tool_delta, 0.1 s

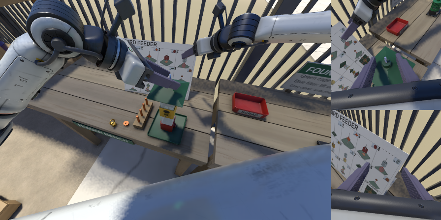R 132 279 534, -28 62 74, 94 0 35, 88. L 16 234 292, 68 64 35, 46 0 -89, 54. Base. Head -12 54. Camera 541, 0 81 59, 100 0 0

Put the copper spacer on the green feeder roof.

R500500500 L500500492500500500500 B500500500
